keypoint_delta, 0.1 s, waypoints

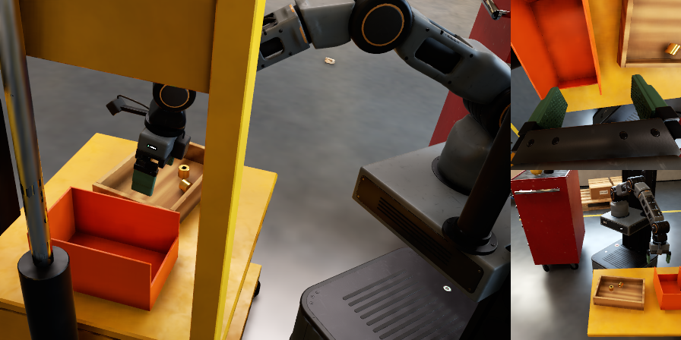R -121 552 778, -17 98 5, 22 -1 98, 94. Camera 757, 7 56 83, 99 -12 0

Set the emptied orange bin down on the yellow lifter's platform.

R500499500501500501501500501
